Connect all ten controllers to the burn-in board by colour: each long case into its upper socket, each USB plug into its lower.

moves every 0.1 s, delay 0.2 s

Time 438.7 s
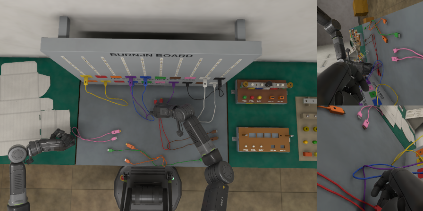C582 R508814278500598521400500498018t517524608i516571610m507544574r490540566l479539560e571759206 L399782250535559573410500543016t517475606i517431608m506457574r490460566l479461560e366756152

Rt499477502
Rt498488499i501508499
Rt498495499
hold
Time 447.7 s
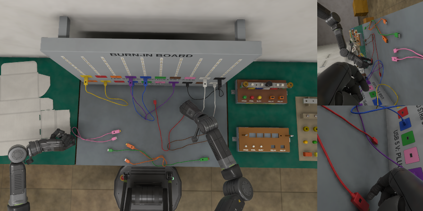C582 R546818284517593533411500545016t515525624i515569626m506544570r490541563l478540557e590760189 L399782250535559573410500543016t517475606i517431608m506457574r490460566l479461560e366756152

R513467481506504499500m500500502r500500502l501500501
R516466476510505499500m500500502
R519472467512507498500m500500502r500499501l500499501
R522480461513507498500
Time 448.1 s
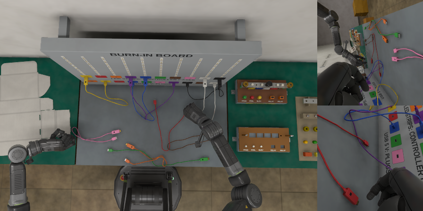C582 R550806278519590538412498548016t515525624i516569626m506544572r490541565l479540559e598757184 L399782250535559573410500543016t517475606i517431608m506457574r490460566l479461560e366756152

R521490458512507498500
R519497460510505498500
R517501467506506497500
R516500475504509496500
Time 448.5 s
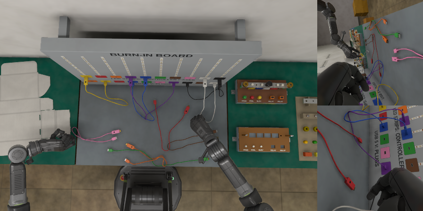C582 R558799264525582551417491555016t515525624i516569626m506544574r490540566l478539560e609753165 L399782250535559573410500543016t517475606i517431608m506457574r490460566l479461560e366756152

R516499480504514495500
R516500482504517493500
R516502482504519492500
R515503483504519492500
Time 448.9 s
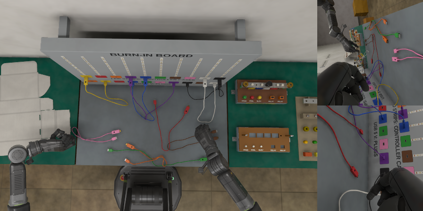C582 R565798254537577552425492565016t515525624i516569626m506544574r490540566l478539560e610754151 L399782250535559573410500543016t517475606i517431608m506457574r490460566l479461560e366756152

R514506484503520491500
R512510486502520491500
R510515488502520491500
R509519490502520491500
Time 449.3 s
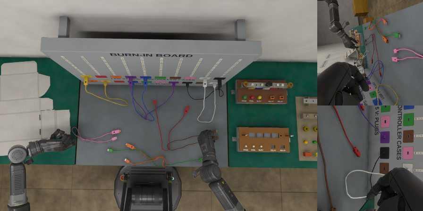C582 R572800246559569542446496584016t515525624i516569626m506544574r490540566l478539560e598767140 L399782249535559573410500543016t517475606i517431608m506457574r490460566l479461560e366756152

R507522492501518491500
R504523495500515492500
R502523497500511495500
R502521499500506497500
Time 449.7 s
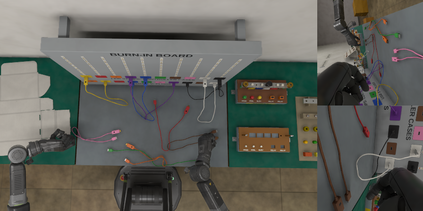C582 R575807242574562528466499594016t515525624i516569626m506544574r490540566l478539560e586776137 L399782249535559573410500543016t517475606i517431608m506457574r490460566l479461560e366756152

R502515499
hold
hold
R500500501
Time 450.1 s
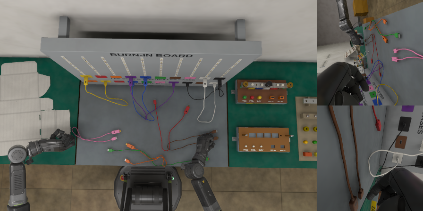C582 R576814241578558522473500596016t515525624i516569626m506544574r490540566l478539560e579780137 L399782250535559573410500543016t517475606i517431608m506457574r490460566l479461560e366756152

hold
hold
hold
R501500501
R501501502
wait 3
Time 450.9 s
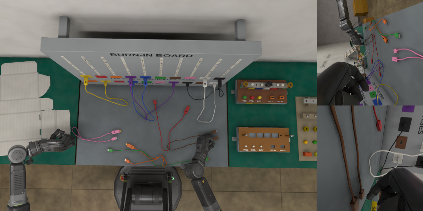C582 R576814241578559522473500596016t515525624i516569626m506544574r490540566l478539560e579780137 L399782249535559573410500543016t517475606i517431608m506457574r490460566l479461560e366756152

R501506501t500504500i500496500
R501513500t500505500i500494500
R501515500t500505500
R501513500t500504500i500494500
R501508501t500504500i500494500
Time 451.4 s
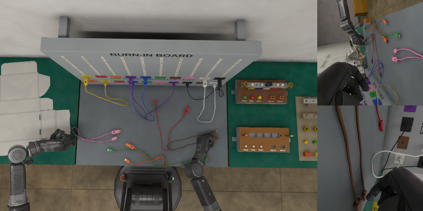C582 R576817241578559522473500596012t515528624i516566626m506544574r490540566l478539560e578780137 L399782249535559573410500543016t517475606i517431608m506457574r490460566l479461560e366756152

Rt500504500i501494500
Rt500502499i500496499
Rt501507498i501492497m500500499r500500499l501500499
Rt501512496i502488495m500500497r500500497l501500497
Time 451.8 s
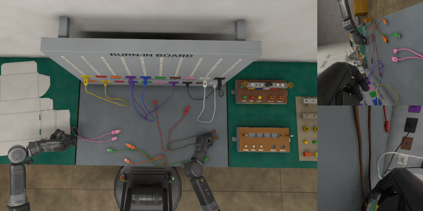C582 R576820241578558523473500596006t515531625i515561626m506544574r490540566l478539560e577781137 L399782249535558573410500543016t517475606i517431608m506457574r490460566l479461560e366756152

Rt501513496i502486495
Rm500500497r500500497l501500497
Rm500500497r500500497l501501497
Rm500500497
Rm500500497r500500497l500500498
